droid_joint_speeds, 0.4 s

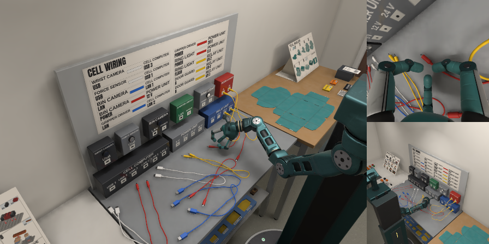R joints 117 33 73 65 -69 115, -29 -577 37, 32 -45 -83, -48 68 -56, 21, tips 0 -19 136, 16 9 136, -16 9 136. Torso joints 584. Base. Camera 857 -3 976, -58 -54 -61, -69 73 1

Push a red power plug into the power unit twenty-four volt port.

[-0.05, 0.09, -0.36, 0.11, 0.10, -0.27, 0.86, 0.000, 0.000, 0.000, 0.000, 0.000, 0.000, 0.000, 0.000, 0.000, 0.000, 0.000, 0.000, 0.000]
